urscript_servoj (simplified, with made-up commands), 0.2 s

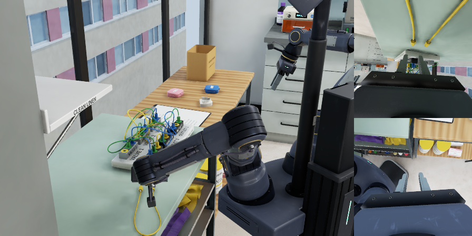R joints -22 -18 -15 113 -11 70 -38, 331 -238 212, 26 26 -93, 71 -71 0, 30. L joints -27 -38 -88 117 7 57 71, 233 436 58, 67 -46 -59, 56 83 0, 28. Torso joints 412. Base. Camera -786 1046 788, 75 -53 -40, -58 -82 -1
right: servoj([-0.3844, -0.3102, -0.2641, 1.9657, -0.1931, 1.2222, -0.6664])
right: rq_move(185)
left: servoj([-0.4726, -0.6677, -1.5386, 2.0434, 0.1238, 0.9943, 1.2396])
left: rq_move(191)
set_torso([0.412])
set_base([0.000, 0.000, 0.0000])

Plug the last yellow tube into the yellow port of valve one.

left: servoj([-0.5232, -0.7099, -1.6191, 2.0630, 0.0923, 0.9348, 1.2056])
set_base([0.000, 0.000, 0.0001])
